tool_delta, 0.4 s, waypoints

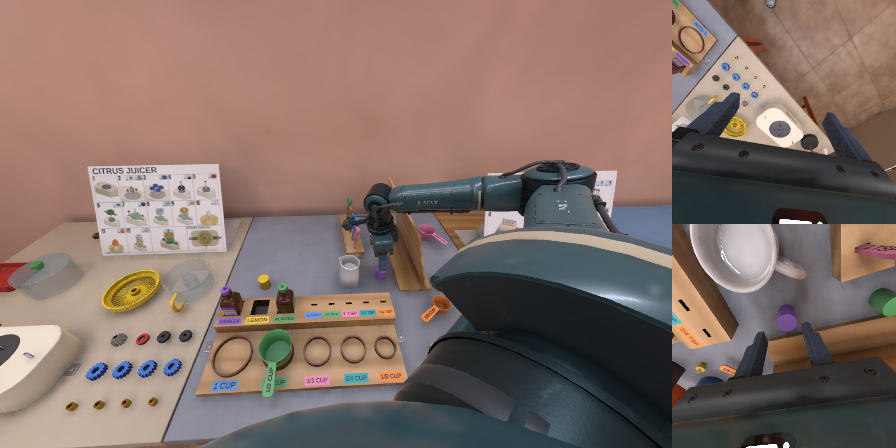R 130 485 453, 14 99 0, -3 1 100, 46. L -505 164 3, 1 100 -1, -77 0 -64, 110. Base. Head -40 38. Camera 565, 0 61 79, 100 0 0

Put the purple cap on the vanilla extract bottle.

R501506554499499499500 L500500500 B500500500 E500500
